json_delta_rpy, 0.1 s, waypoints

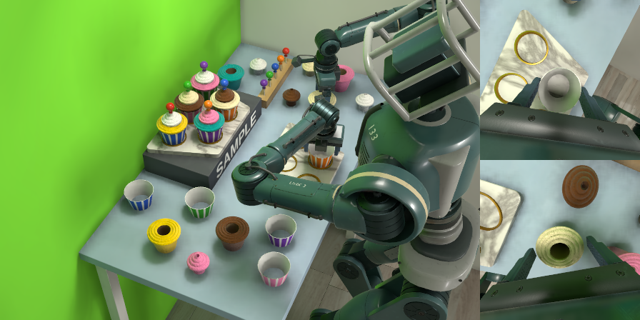R 372 -374 60, 0 -1 -100, 49 -87 1, 99. L 298 -165 62, 9 -33 -94, -97 -25 0, 74. Base. Camera -69 1121 1381, 30 -63 -72, -91 -42 -2

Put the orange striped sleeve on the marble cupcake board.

{"right": {"rotation": {"roll": 0.0, "pitch": 0.0, "yaw": 0.5}, "grip": 0.75}, "left": {"position": {"x": 0.1, "y": -0.2, "z": -0.2}, "rotation": {"roll": 0.2, "pitch": 0.2, "yaw": 0.8}, "grip": 0.83}, "base": {"forward": -0.2, "left": -0.2, "turn_left": 0.0}}
